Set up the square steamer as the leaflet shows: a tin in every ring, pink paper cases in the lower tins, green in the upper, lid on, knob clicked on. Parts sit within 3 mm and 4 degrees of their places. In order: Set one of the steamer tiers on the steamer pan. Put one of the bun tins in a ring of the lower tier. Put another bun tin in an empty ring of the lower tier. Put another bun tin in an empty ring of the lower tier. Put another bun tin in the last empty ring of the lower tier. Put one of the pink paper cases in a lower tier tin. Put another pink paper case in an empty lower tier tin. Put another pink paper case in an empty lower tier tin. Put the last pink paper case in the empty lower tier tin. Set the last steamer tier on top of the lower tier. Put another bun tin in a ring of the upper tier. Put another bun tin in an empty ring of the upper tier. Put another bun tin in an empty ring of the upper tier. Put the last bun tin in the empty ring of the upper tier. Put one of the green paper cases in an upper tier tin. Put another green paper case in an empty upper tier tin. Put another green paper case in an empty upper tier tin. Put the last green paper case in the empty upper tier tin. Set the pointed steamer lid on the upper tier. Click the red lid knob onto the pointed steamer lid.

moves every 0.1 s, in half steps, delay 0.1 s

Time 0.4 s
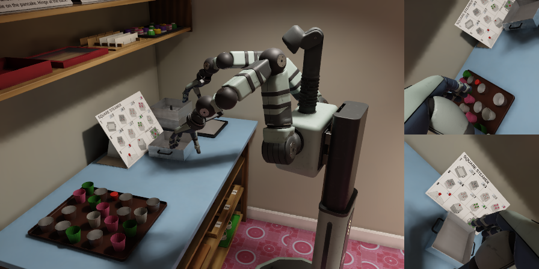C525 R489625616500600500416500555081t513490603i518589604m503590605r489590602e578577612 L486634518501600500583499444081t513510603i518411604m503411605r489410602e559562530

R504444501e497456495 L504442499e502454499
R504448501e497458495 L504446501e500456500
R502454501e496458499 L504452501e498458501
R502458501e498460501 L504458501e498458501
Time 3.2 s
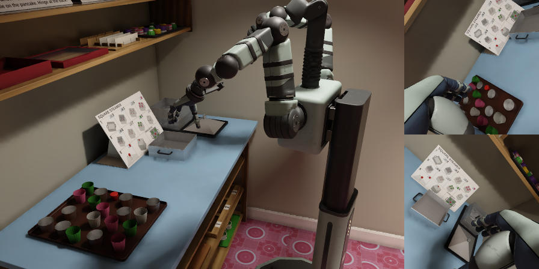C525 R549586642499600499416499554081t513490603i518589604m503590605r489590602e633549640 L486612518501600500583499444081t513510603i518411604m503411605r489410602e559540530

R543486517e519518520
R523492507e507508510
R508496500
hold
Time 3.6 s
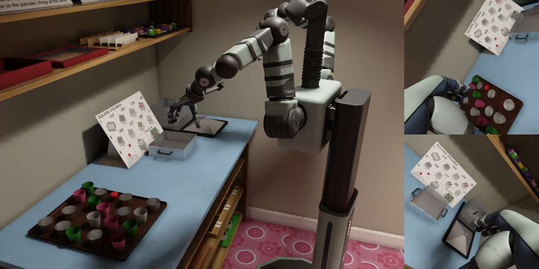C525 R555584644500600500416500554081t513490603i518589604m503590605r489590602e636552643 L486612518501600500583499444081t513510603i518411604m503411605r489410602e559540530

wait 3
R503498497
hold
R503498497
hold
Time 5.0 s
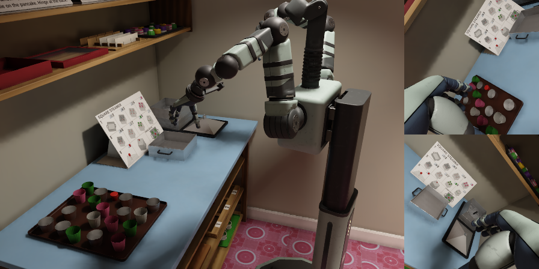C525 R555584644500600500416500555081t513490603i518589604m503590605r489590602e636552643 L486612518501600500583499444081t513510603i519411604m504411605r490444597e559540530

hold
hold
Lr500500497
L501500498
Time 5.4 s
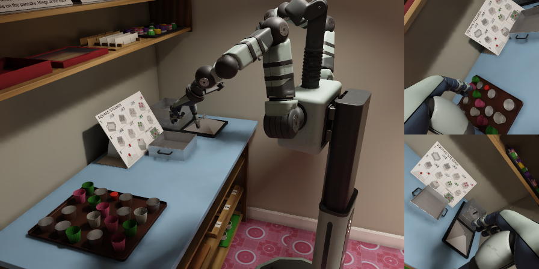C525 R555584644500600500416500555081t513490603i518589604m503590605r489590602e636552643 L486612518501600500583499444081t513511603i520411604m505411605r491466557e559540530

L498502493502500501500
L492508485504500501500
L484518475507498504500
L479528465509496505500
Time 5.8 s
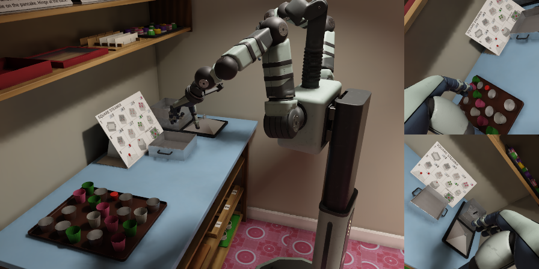C525 R555584644500600500416500555081t513490603i518589604m503590605r489590602e636552643 L485613517501600501583500444081t513511603i520411604m505411605r491466556e558540528

L476536453511494505500
L474546445511492505500e441506444
L475558435510490507500e433514437
L479572427508486507500e429522428
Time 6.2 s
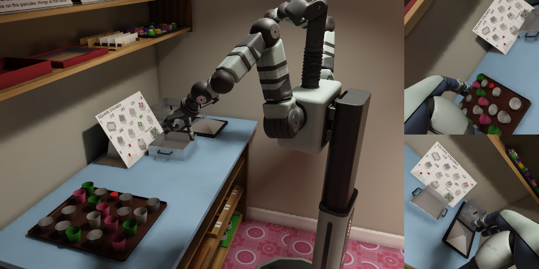C525 R555584644500600500416500555081t513490603i518589604m503590605r489590602e636552643 L480621509497600509585507448081t513511603i520411604m505411605r491466556e548540518

L486584419507484506500e430530419
L495594415505482504500e430538417
L507602412501480502500e435548417
L521606412498478499500e442554419
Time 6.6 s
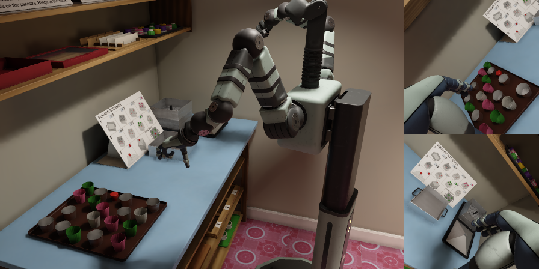C525 R555584644500600500416500555081t513490603i518589604m503590605r489590602e636552643 L476638493492599514590513458081t513511603i520411604m505411605r491466556e534546501

L535610416495478496500e450560421
L545608423491480495500e457564427
L554602430490482493500e465564434
L557592439490484491500e473560442
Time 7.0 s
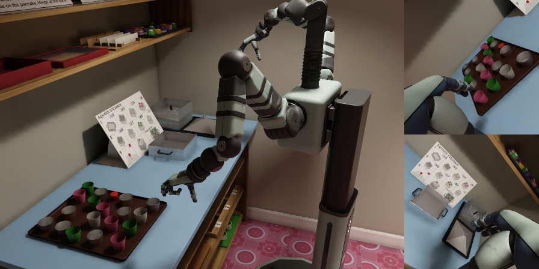C525 R554584644500600500416500554081t513490603i518589604m503590605r489590602e636552643 L482661475492599510595511472081t513511603i520411604m505411605r491466556e523558484

L558578450490486491500e480554453
L553564461490490491500
L544548471492492493500
L532532482495494494500
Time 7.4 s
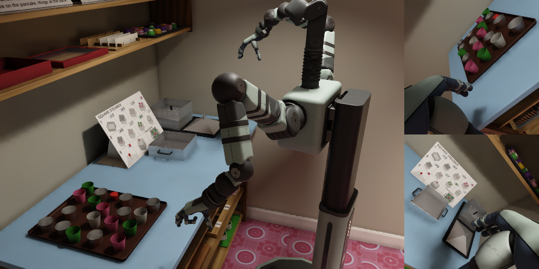C525 R554584644500600500416500554081t513490603i518589604m503590605r489590602e636552643 L494678464497600503598503481081t513511603i520411604m505411605r491466556e519570473

L519516491
L509504496498500499500
hold
hold
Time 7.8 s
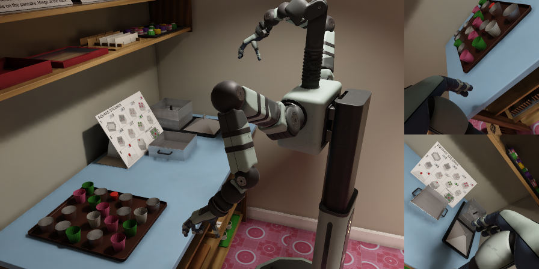C525 R554584644500600500416500555081t513490603i518589604m503590605r489590602e636552643 L498683461500600500599500484081t513511603i520411604m505411605r491466556e519573470

hold
hold
L504498501
hold
L504496501
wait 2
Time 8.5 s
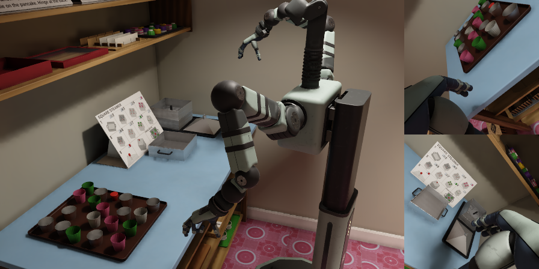C525 R554584644500600500416500555081t513490603i518589604m503590605r489590602e636552643 L498683461500600500599500484081t513511603i520411604m505411605r491466556e519573470

hold
B502499496
B506498488
B512497478
B517495468
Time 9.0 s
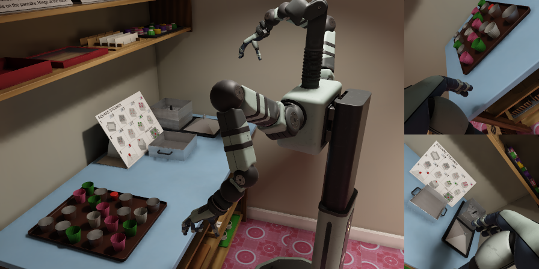C525 R556584645500600500417500556081t513490603i518589604m503590605r489590602e637552644 L496683464500600500598500481081t513511603i520411604m505411605r491466556e515573475

B522494459
B526492450
B531490441
B534489435
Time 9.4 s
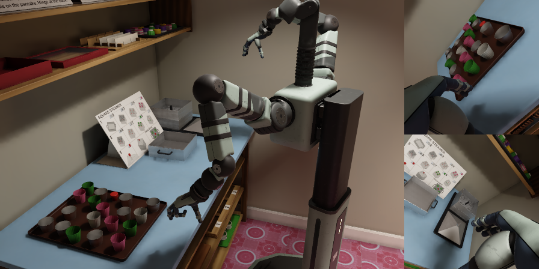C525 R562584660500600500425500566081t513490603i518589604m503590605r489590602e644552648 L479683488500600500595500469081t513511603i520411604m505411605r491466556e499573498

B537488429
B538487424
B541486420
L504498499 B543485417
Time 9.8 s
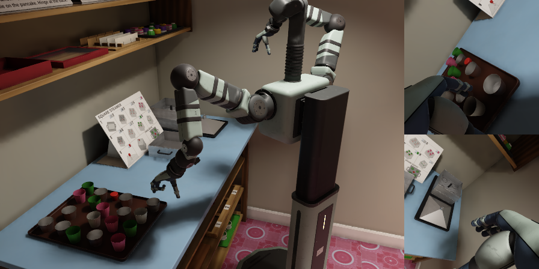C525 R575584678500600500439500579081t513490603i518589604m503590605r489590602e652552651 L462683524500600500588500452081t513511603i520411604m505411605r491466556e485573526

B543485418
B542485417
B541486418
B540486421
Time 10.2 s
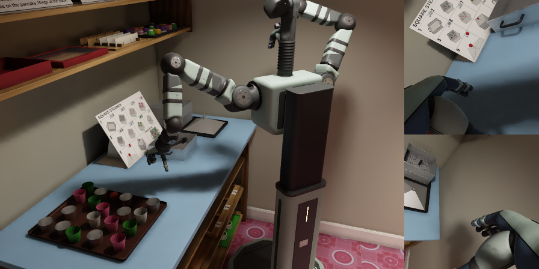C525 R600584701500600500462500593081t513490603i518589604m503590605r489590602e669552654 L450683583500600500572500430081t513511603i520411604m505411605r491466556e471573585

B539487425
B536488430
B532489438
B530490444
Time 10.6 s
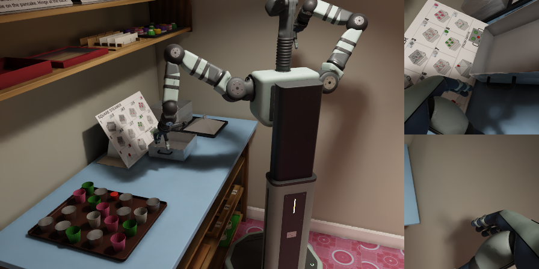C525 R621584712500600500481500598081t513490603i518589604m503590605r489590602e677552653 L451683625500600500557500418081t513511603i520411604m505411605r491466556e472573616

B525492452
B520494461
B515496470
R500498492500500500500 B510498480
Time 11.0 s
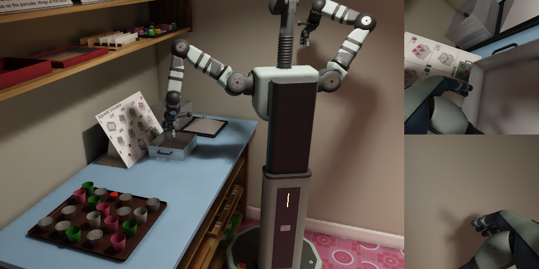C525 R638584718500600500495500600081t513490603i518589604m503590605r489590602e685552651 L457683656500600500545500411081t513511603i520411604m505411605r491466556e476573644

B505499491
R499498496
hold
hold
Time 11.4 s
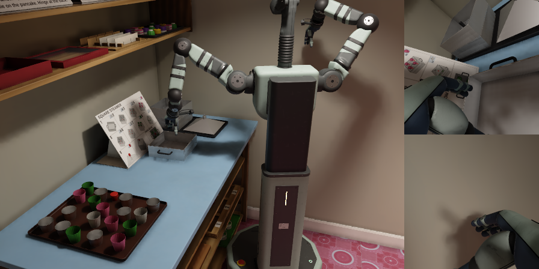C525 R642584718500600500499500600081t513490603i518589604m503590605r489590602e687552650 L459683663500600500541500409081t513511603i520411604m505411605r491466556e478573652

hold
hold
L499492525500502500500t500497501i500505501m500503500e511498528
L497488553502506501500t500494501i500509501m500506500e520494547
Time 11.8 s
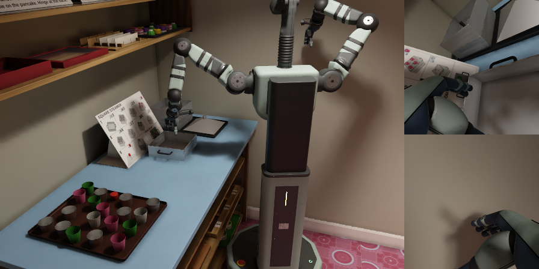C525 R642584718500600500498500600081t513490603i518589604m503590605r489590602e687552651 L459683664500600500541500409081t513511603i520411604m505411605r491466556e479573653

L495484582502508501500t500491501i500511501m500509500e529484550
L494480598502510501500t500490500i500510500m500510500
L492476606502512501500t500490500i500510500m500511500
L492476606502512501500t500489500i500511500m500511500
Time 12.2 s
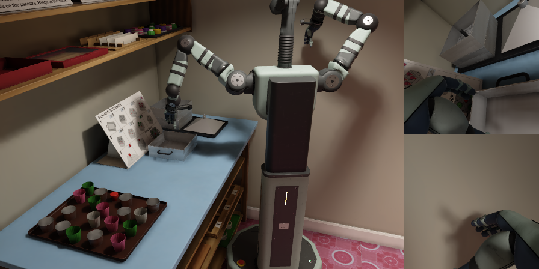C525 R642584719500600500498500600081t513490603i518589604m503590605r489590602e687552651 L458680679500600501537501407067t513501605i520423606m505420605r491466556e483571661

L492476606502510501500t500489500i500511500m500511500
L492478606502510501500t500489500i500511500m500511500
L492480606502510501500t500489500i500505500m500510500
L492482608502510501500t500497500i500504500m500505500
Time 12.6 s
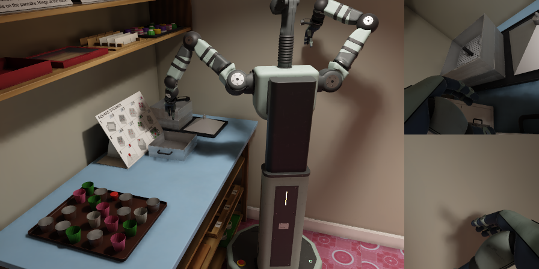C525 R642584718500600500498500600081t513490603i518589604m503590605r489590602e687552651 L455675704500600502528502404037t513487605i520438606m505435605r491466556e490569671

L492488606501510502500t500497500m500503500
L492492606501510502500t500498499i500503499m500502499
L492494606502510501500t501487497i499507498m500507498r500500498e493534525
L492496608502510501500t500498500i500499500m500501500r501500500
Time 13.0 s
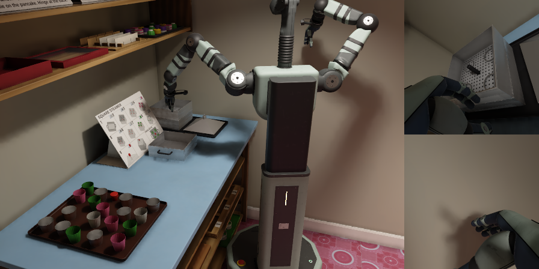C525 R642584718500600500498500600081t513490603i518589604m503590605r489590602e687552651 L453674724499600502522502402030t513483604i520441605m505440605r491466556e492572677

L492496606502510501500t500495500i500501500m500502500r500500499
L492498606502510501500t499505501i501496501m500497501r500500501
L494498600502510501500
L494496592502508501500
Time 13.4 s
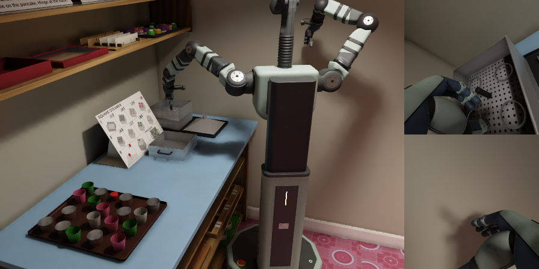C525 R642584718500600500498500600081t513490603i518589604m503590605r489590602e687552650 L450673750500600503514503401024t513478604i520442605m505442605r491466555e490586685

L496496572504506501500
L496496549504504501500
L499496525
hold
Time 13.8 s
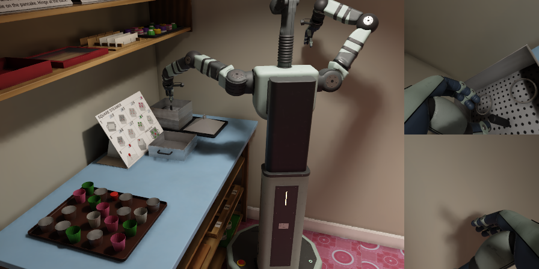C525 R642584719500600500498500600081t513490603i518589604m503590605r489590602e687552650 L449674763500600504510504401028t512481604i520440605m505440605r491466556e489596688

hold
hold
hold
L502506494
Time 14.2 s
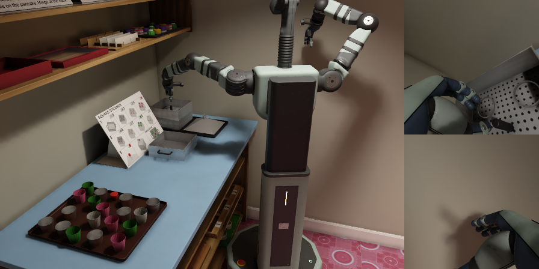C525 R642584718500600500498500600081t513490603i518589604m503590605r489590602e687552650 L449673764500600504510504401028t512481604i520440605m505440605r491466556e489597688

L501514490
L499528487
L499538489
L500540492
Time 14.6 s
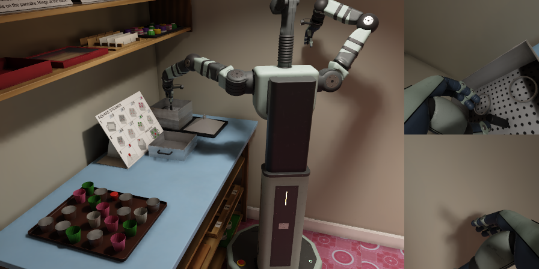C525 R642584718500600500498500600081t513490603i518589604m503590605r489590602e687552650 L449678763500600504510504401028t512481604i520440605m505440605r491466556e489598688

L501534496
L502524499
L502514499
hold
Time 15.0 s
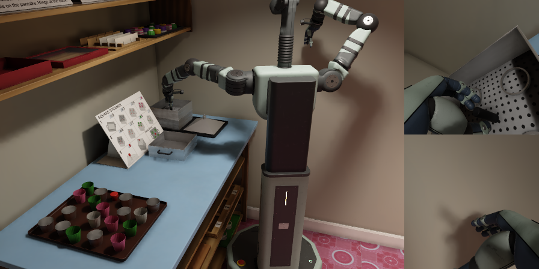C525 R642584718500600500498500600081t513490603i518589604m503590605r489590602e687552650 L448685762500600504510504401028t512481604i520440605m505440605r491466556e488604688

L503498497
hold
Lt500497500i500504500m500503500
Lt500496500i500505500m500505500
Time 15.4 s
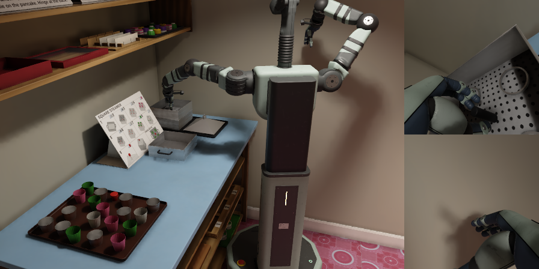C525 R642584718500600500498500600081t513490603i518589604m503590605r489590602e687552650 L448685762500600504510504401028t512481604i520440605m505440605r491466556e488605688

Lt500496500i500505500
Lt500496500i500505500m500505500
Li500505500m500505500
Lt500497500i500506500m500505500
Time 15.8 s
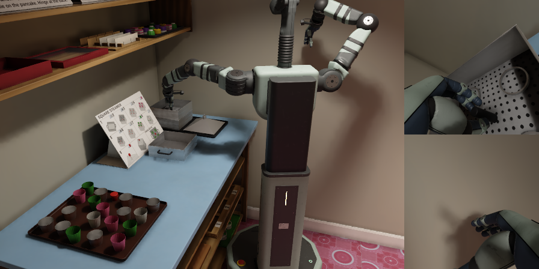C525 R642584718500600500498500600081t513490603i518589604m503590605r489590602e687552650 L448685762500600504510504401016t513476604i520448606m505447605r491466556e488605688

Lt500497500i500506500m500505500
Lt500497500i500506500m500505500
Lt500496500i500506500m500505500
Lt500499500i499502499m500501499
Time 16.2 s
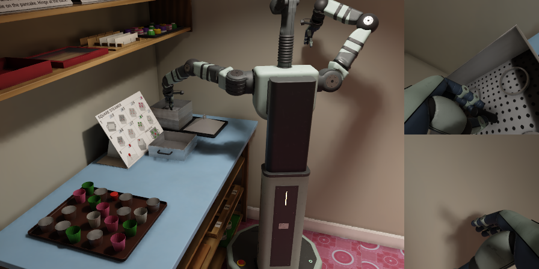C525 R642584718500600500499500600081t513490603i518589604m503590605r489590602e687552650 L448685763500600504510504401008t513474604i521453606m505452606r491466556e488605688

Lt500495499i498504498m500502498r500500499
Lt501490497i498505497m500505497r500500498
Lt502487495i498507497m500507497r500500497
Lt501492497i499505498m500504498
Lr500500498
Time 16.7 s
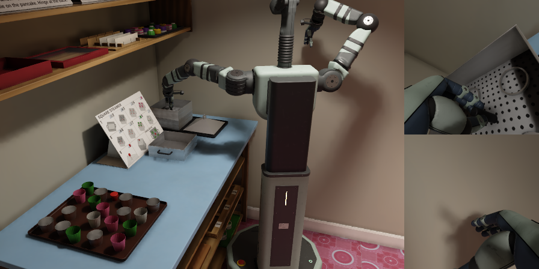C525 R642584718500600500498500600081t513490603i518589604m503590605r489590602e687552650 L448685762500600504510504401007t513472604i520454605m506452605r491466553e488605688

L503494497m499504498r500500498
L503492497r500500498
L502488499
L502482499t501491497m500505498r500500498
L503478497t502489497i499506498m500506498r500499498
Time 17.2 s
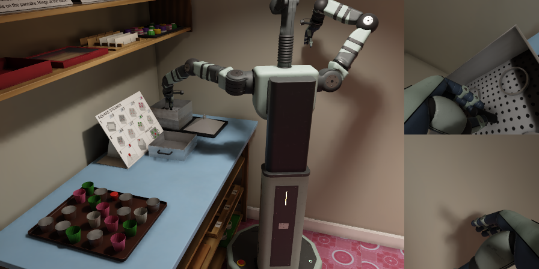C525 R642584719500600500498500600081t513490603i518589604m503590605r489590602e687552650 L448685762500600504510504401007t512472604i520454605m505452605r491466551e488604688

L503472497t502488497r500499498
L503464497m500506497r500499498
L508456494
L515454485t501489496r500499499
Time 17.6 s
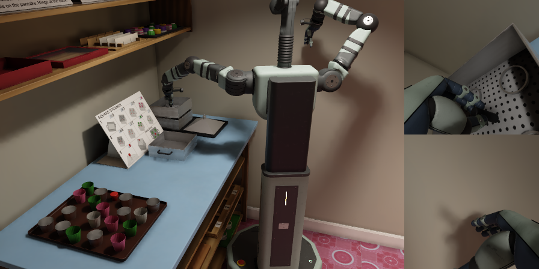C525 R642584718500600500498500600081t513490603i518589604m503590605r489590602e687552650 L448680762500600504510504401006t513472604i521454605m505452605r491465548e488601688

L523456469
L533464451
L542466439
L547468432
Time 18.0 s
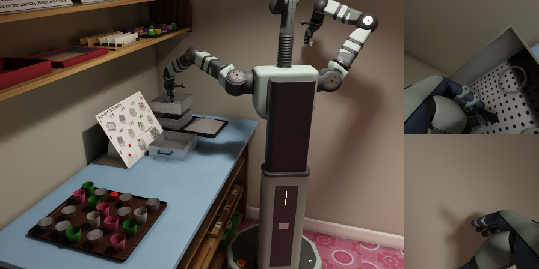C525 R642584719500600500499500600081t513490603i518589604m503590605r489590602e687552650 L452673757500600504510504401006t513472604i521454605m506452605r491464547e491587686

L547468432
L546470434
L542472441
L537476450
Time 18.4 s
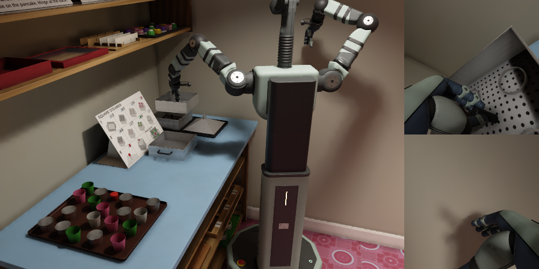C525 R642584718500600500498500600081t513490603i518589604m503590605r489590602e687552650 L463666742500600505510505401006t513472604i521454605m506452605r491464547e498569680

L531480457
L528482462
L522484469
L517488476
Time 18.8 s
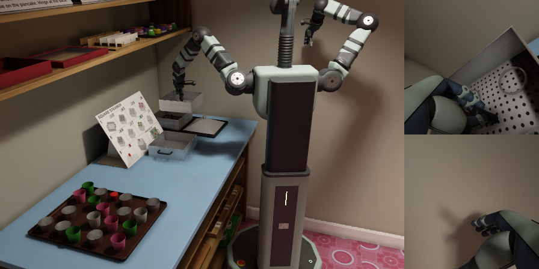C525 R642584718500600500498500600081t513490603i518589604m503590605r489590602e687552650 L469663734500600505510505401006t513472604i521454605m506452605r491464547e501563676

L513490483
hold
hold
hold
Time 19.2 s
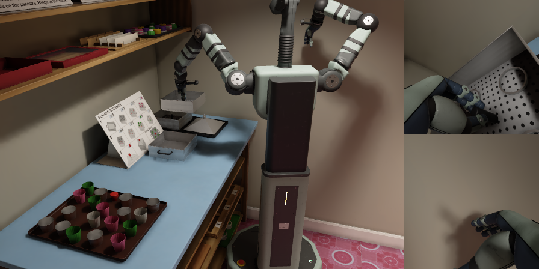C525 R642584718500600500498500600081t513490603i518589604m503590605r489590602e687552651 L471662731500600504510504401006t513472604i521454605m506452605r491464547e502561675

L497502482
L492508464
L486514442
L482518426
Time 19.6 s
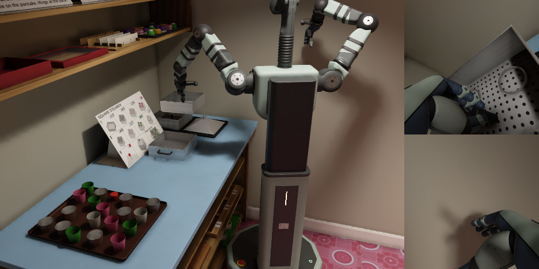C525 R642584719500600500498500600081t513490603i518589604m503590605r489590602e687552650 L470663727500600504509504401006t513472604i521454605m506452605r491464547e500561673

L478520417502500501500
L477524412
L476524410501498502500
L477526408501498502500
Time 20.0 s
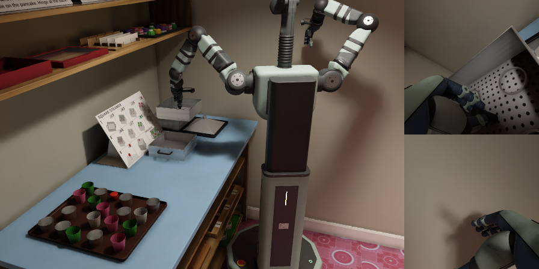C525 R642584718500600500498500600081t513490603i518589604m503590605r489590602e687552650 L466668712500600505510505401006t513472604i521454605m506452605r491464547e494563667

L479526408502498501500e461526476
L479526408e464534488
L477524408502500501500e462536479
L476524410502500501500e459536469
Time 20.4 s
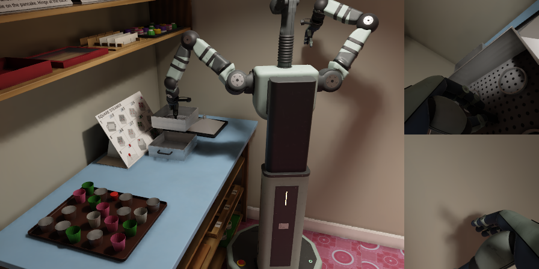C525 R642584718500600500498500600081t513490603i518589604m503590605r489590602e687552651 L460674693499600507511507401006t513472604i521454605m506452605r491464547e486568662

L478522417e462542479
L481522422502498501500e467544484
L485520435
L488516447
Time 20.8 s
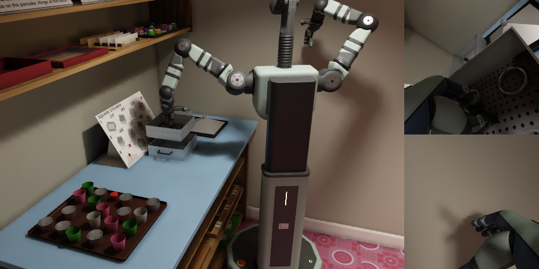C525 R642584718500600500498500600081t513490603i518589604m503590605r489590602e687552651 L455680674498600508512508401006t513472604i521454605m506452605r491464547e477578656

L493512460
L496510472
L498504485
L500500494
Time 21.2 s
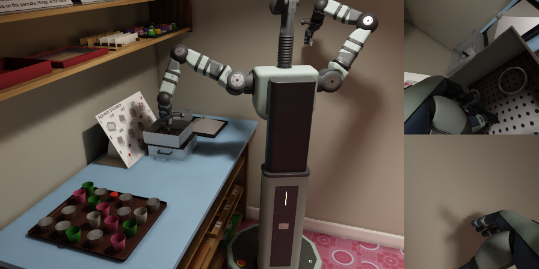C525 R642584718500600500498500600081t513490603i518589604m503590605r489590602e687552651 L453683667498600508512508401006t513472604i521454605m506452605r491464547e474582652

hold
hold
L513496498498500499500
L523496498
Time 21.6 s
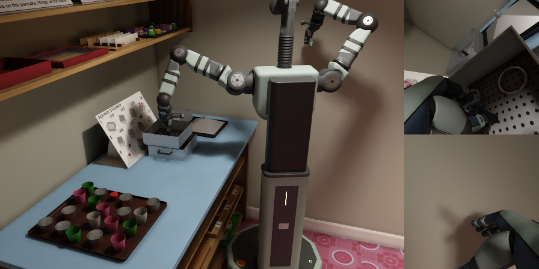C525 R642584718500600500498500600081t513490603i518589604m503590605r489590602e687552651 L453683667498600508512508401006t513472604i521454605m506452605r491464547e474582652

L529498500498500499500
L525498499498500499500
L516498496
hold
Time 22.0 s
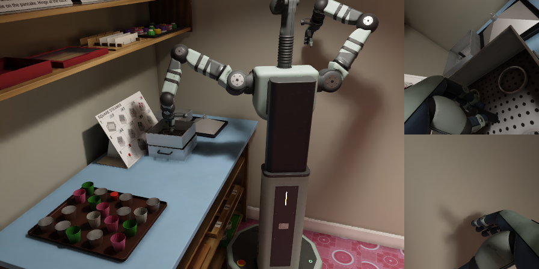C525 R642584718500600500498500600081t513490603i518589604m503590605r489590602e687552651 L458684667499600506512507401006t513472604i521454605m506452605r491464547e475580654

hold
L502496499
hold
L502498499
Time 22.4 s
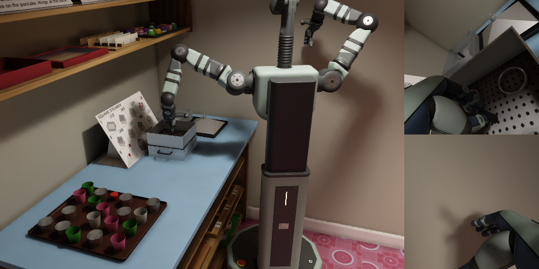C525 R642584718500600500498500600081t513490603i518589604m503590605r489590602e687552651 L458684667499600507512507401006t513472604i521454605m506452605r491464547e475581654

L503502497501500502500
L503506497
L502508499
L501508498
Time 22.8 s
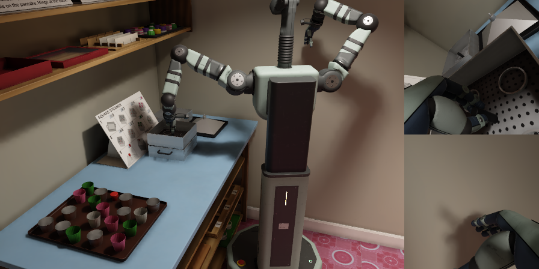C525 R642584718500600500498500600081t513490603i518589604m503590605r489590602e687552651 L459685667498600507512507401006t513472604i521454605m506452605r491464547e474581654

L501506498t499488496
L502502499
hold
L502498499
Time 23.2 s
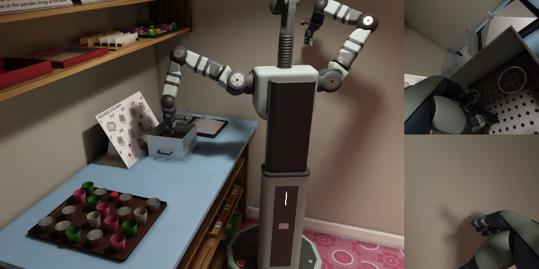C525 R642584718500600500498500600081t513490603i518589604m503590605r489590602e687552651 L458687667498600507512507401006t513472604i521454605m506452605r491464547e473583653

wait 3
L502500499t500494498i499503499m500503499
Lt499500500i500501500m500501500
Lt500501500i500499500m500499500
Li500499500
Lt500501500i500498500m500499500
Lm500498500
Lt500502500i500498500m500497500
Lt500501500
